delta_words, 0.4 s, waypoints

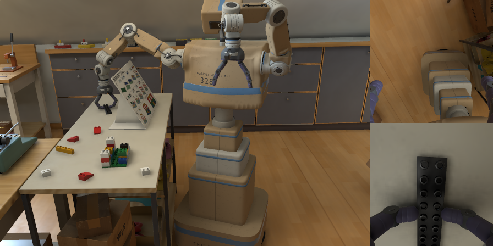R -477 664 1892, 0 100 -1, 94 0 34, 26, tips 0 -23 130, 0 19 130. L 179 374 1331, 0 100 0, -94 0 35, 126, tips 0 75 146, 0 -74 147. Base. Camera 666, -1 38 93, 100 3 0

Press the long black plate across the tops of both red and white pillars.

R up 49 near 1 close 16t500503499i500494498 L right 0 tipaway 0 B499500500
